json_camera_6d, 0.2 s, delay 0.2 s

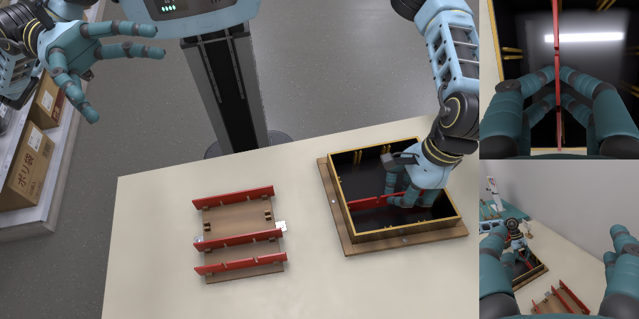R -157 -115 440, 83 41 -38, -54 73 -41, 112, tips 19 -66 131, 19 66 131, -19 66 131, -19 -66 131. L 314 69 662, -10 60 80, -7 -80 59, 0, tips 19 5 130, 19 -9 131, -19 -7 130, -19 6 130. Camera 687, -18 -56 -81
{"right": {"position": [-0.157, -0.115, 0.440], "rotation": [-0.111, -0.543, -0.833, -0.543, 0.735, -0.406], "gripper": 0.112, "thumb": [0.019, -0.066, 0.131], "index": [0.019, 0.066, 0.131], "middle": [-0.019, 0.066, 0.131], "ring": [-0.019, -0.066, 0.131]}, "left": {"position": [0.314, 0.069, 0.662], "rotation": [-0.993, -0.003, -0.122, -0.070, -0.803, 0.591], "gripper": 0.000, "thumb": [0.019, 0.005, 0.130], "index": [0.019, -0.009, 0.131], "middle": [-0.019, -0.007, 0.130], "ring": [-0.019, 0.006, 0.130]}}

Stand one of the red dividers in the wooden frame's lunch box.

{"right": {"position": [-0.157, -0.115, 0.440], "rotation": [-0.112, -0.543, -0.832, -0.543, 0.735, -0.406], "gripper": 0.112, "thumb": [0.019, -0.066, 0.131], "index": [0.019, 0.066, 0.131], "middle": [-0.019, 0.066, 0.131], "ring": [-0.019, -0.066, 0.131]}, "left": {"position": [0.317, 0.078, 0.675], "rotation": [-0.993, -0.005, -0.120, -0.068, -0.797, 0.600], "gripper": 0.000, "thumb": [0.019, -0.021, 0.114], "index": [0.019, 0.030, 0.100], "middle": [-0.019, 0.030, 0.101], "ring": [-0.019, -0.030, 0.101]}}
